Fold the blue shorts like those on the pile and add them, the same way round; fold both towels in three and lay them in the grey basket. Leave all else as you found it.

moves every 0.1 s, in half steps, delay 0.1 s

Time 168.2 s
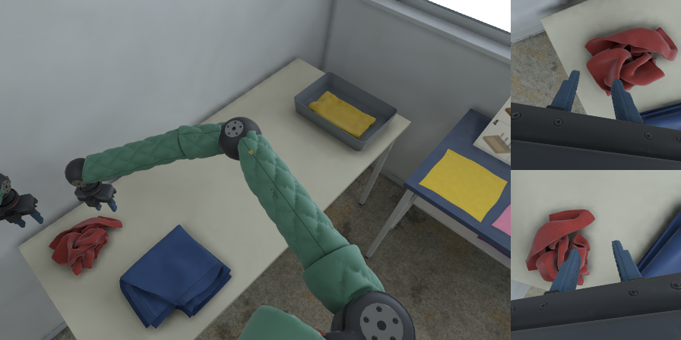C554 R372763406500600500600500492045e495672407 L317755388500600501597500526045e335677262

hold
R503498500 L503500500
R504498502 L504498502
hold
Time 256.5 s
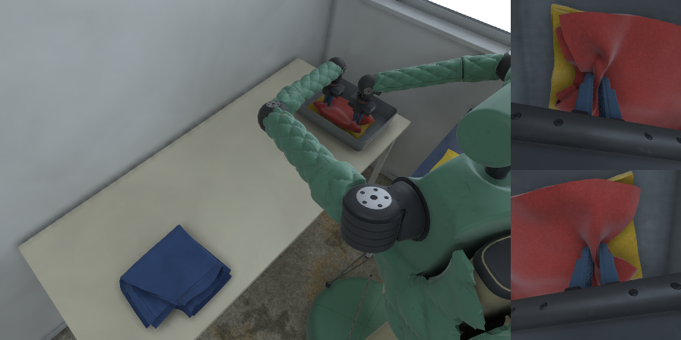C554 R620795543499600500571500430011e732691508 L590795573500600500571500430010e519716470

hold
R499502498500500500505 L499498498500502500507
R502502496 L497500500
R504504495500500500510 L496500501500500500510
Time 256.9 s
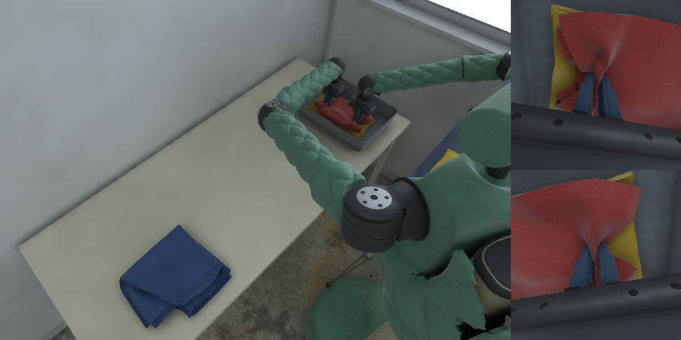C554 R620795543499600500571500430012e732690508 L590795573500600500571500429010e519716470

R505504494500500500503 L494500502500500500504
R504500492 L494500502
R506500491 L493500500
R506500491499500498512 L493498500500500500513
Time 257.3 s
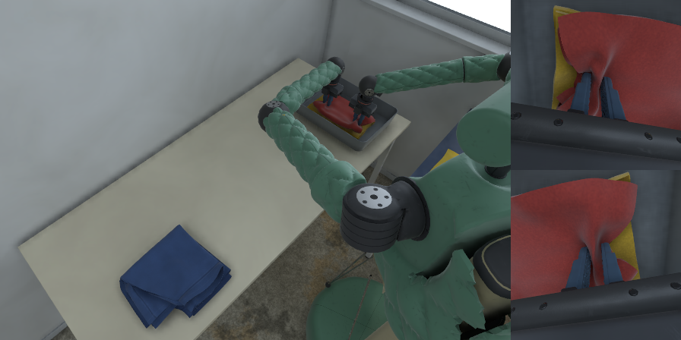C554 R621796542499600500571501430017e733691508 L589796574500600500571500429016e519716470

R506500491 L492498503
R506500491499500498513 L491500504501498502521
R507502492 L491500504
R505500494500500500507 L492500503500500500508
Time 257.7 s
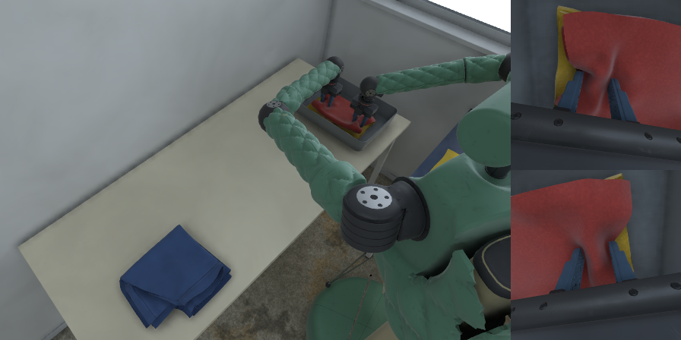C554 R622796541500600500571500430036e734691507 L588796575500600500571500430037e519716470

R504500492 L494500502
R504500492500500500507e488502504 L496500501500500500507
R506500491e488502504 L494498502
R504498492499500498507e494506502 L494498502501500502507
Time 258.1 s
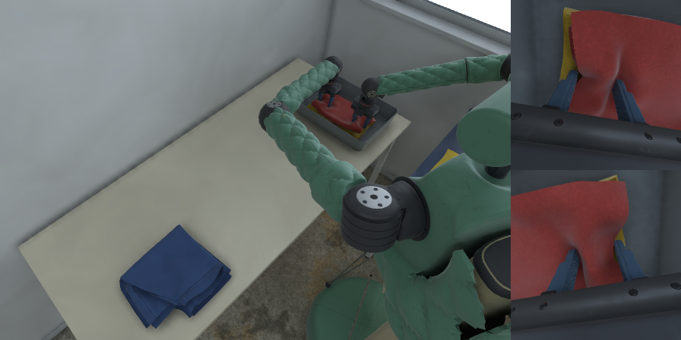C554 R623796540499600500571501430051e735690507 L587796576501600500571499430051e519716470

R506502491 L491498502
R504500492 L494498502
L494498502500500500500
R502500496
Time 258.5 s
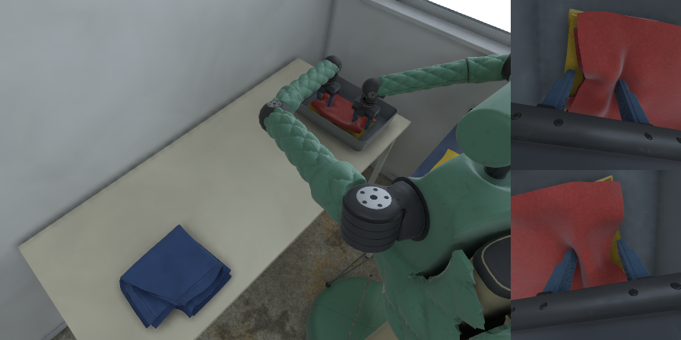C554 R624796539500600500571500430058e736690507 L586796577500600500571500430058e520716470

hold
hold
R502486496 L498484497
R502470496 L498468497
R501450494 L497448500e510476510
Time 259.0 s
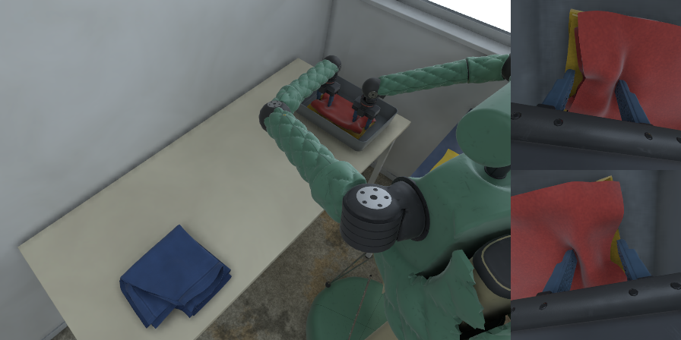C554 R624795539500600500571500430058e736689506 L586795577500600500571500430058e519716470

R499434496500500500500 L499434498
R499428496 L499426498
R501430494e498476501 L498430497
R499432496e497470502 L498432497
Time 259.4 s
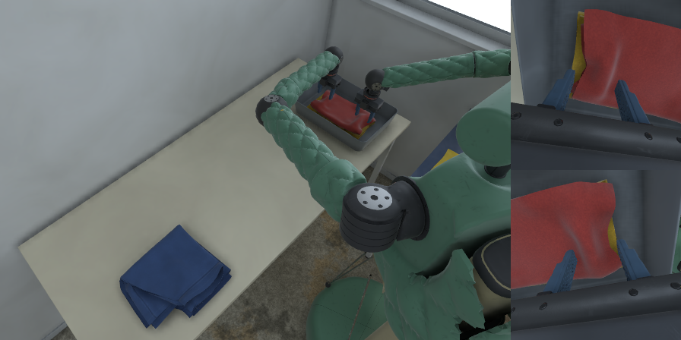C554 R624783538500600500571500430057e739684506 L585783577500600500571500430058e516709470

R498434497 L496434495
R497436492 L495436494
R495434486 L492432493
R492436483 L490436487e501474504
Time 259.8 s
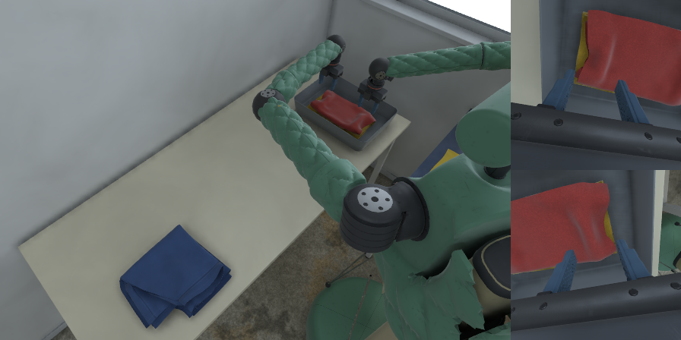C554 R624769538500600500571500430057e741677505 L585769577500600500571500430058e514703471

R490436480 L487436482e498474504
R486434475 L480436480e493478500
R484438472 L479440476e488480497
R482438469 L476436475
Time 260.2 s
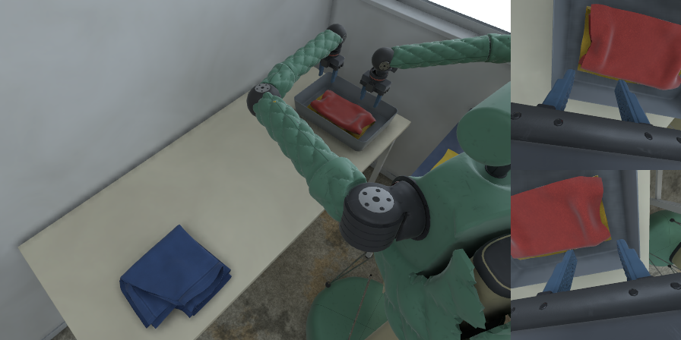C554 R623755534500600500571500430057e742670504 L582756574500600500571500430058e508696469

R480440467 L475438474
R478440464e479474506 L474438469
R478444461 L472444469
R483454468 L477454472
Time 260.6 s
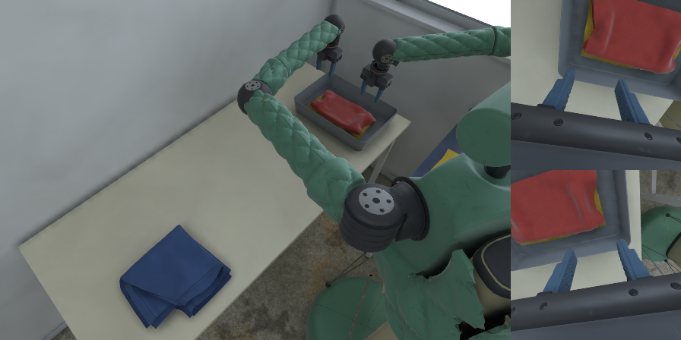C554 R619743527500600500571500430057e741664504 L577743568500600500571500430058e501690466

R486466475 L482466479
R492480486 L492480489
hold
hold
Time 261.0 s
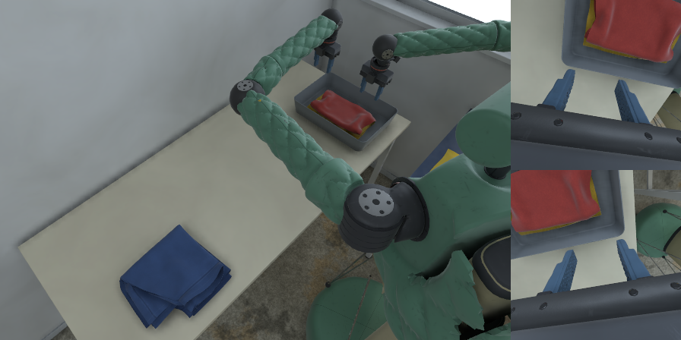C554 R616735522500600500571500430057e739660504 L573735564500600500571500430058e496688463

hold
R501506504500500500497 L506506498500500500497
R504518515500500500492 L514518502500500500492e528512517
R506530525 L522530509e536518521
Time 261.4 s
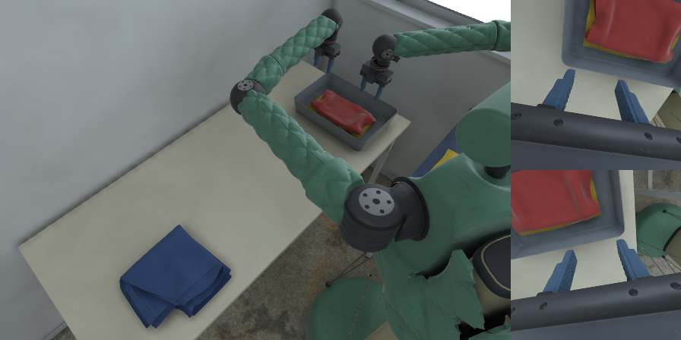C554 R616736523500600500571500430057e739660504 L574736565500600500571500430057e497688463

R508540531499500498492 L528540511501500502494e538520521
R510544533 L531546512e541528522
R508544531502500499494 L527544512501500502494
R508546527 L527544510
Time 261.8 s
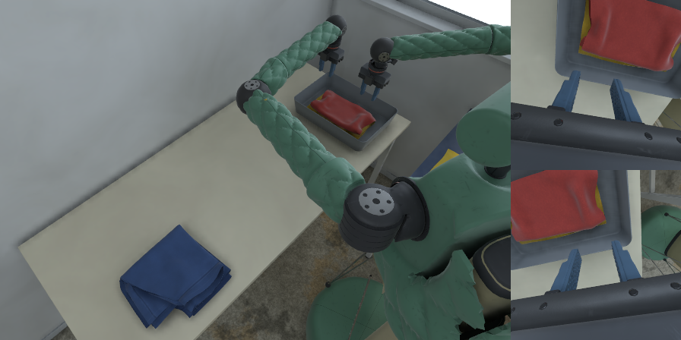C554 R618745530500600499571499430044e739665505 L579745567499600500571501430044e502691466

R506544525500500500494 L523542508503500500495
R505544524e480530510 L522544506
R504544522499500498495e480528510 L522546506502500499494
R503544520e476530511 L519546506
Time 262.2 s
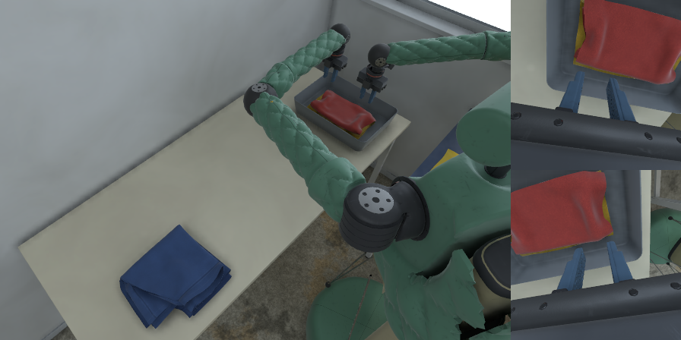C554 R620755536501600499571498430032e738670506 L585755570498600501571502430033e507696469

R503550518502500499494e477530510 L515548504501500502494
R502548516502500499500e479532508 L514548502e530524510
R500546513500500500494 L511546502501500502495e532526509
R500546510 L508544501
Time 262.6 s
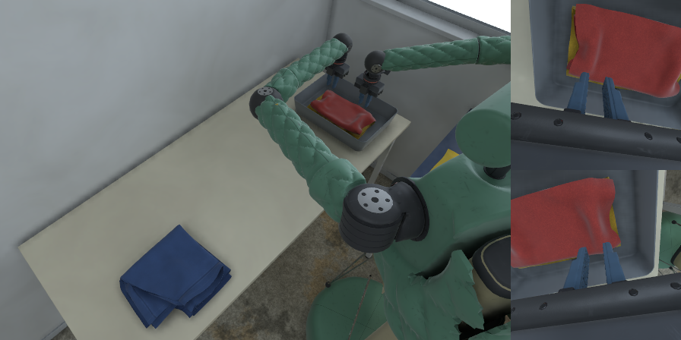C554 R620766541502600498571498430021e736675507 L589767571498600501571502430021e512701470

R500548507499500498497 L510550497503502500496
R498548504 L506550495
R497548502 L502546496
R496548501 L502548496
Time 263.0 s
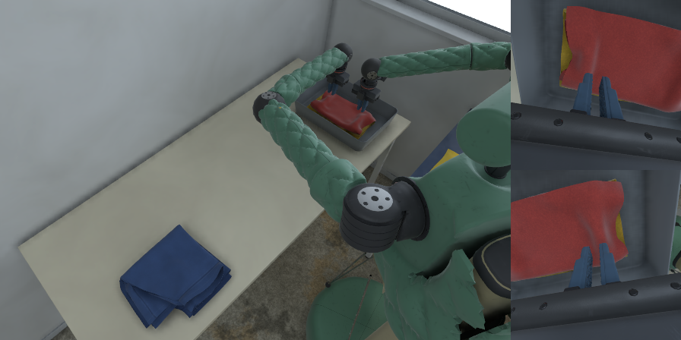C554 R621777543502600497571496430012e734681508 L591778572497600502571503429012e514707470

R496550501e473534508 L502550493
R497552500e475534506 L501550494
R497550500e476536505 L499550496
R498542497e476534505 L499542496
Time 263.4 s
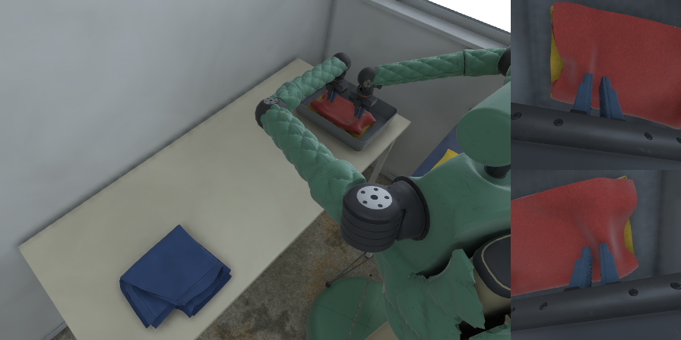C554 R620789544502600497571496430012e731686509 L592789571498600502571503429012e517713470

R499526498 L500526497
R499514496 L500514497
R498504497
hold
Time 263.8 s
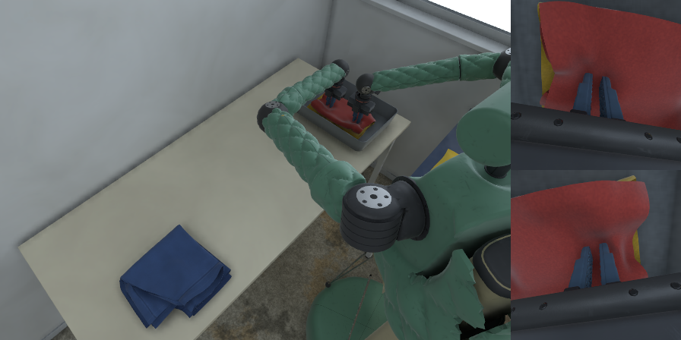C554 R620796544503600497571496430012e729690509 L592796571497600503571504429012e518716469

hold
R501500494500502500508 L497500500500500500508
R503500490500502500516 L494498502500500500517
R504500489 L492498503
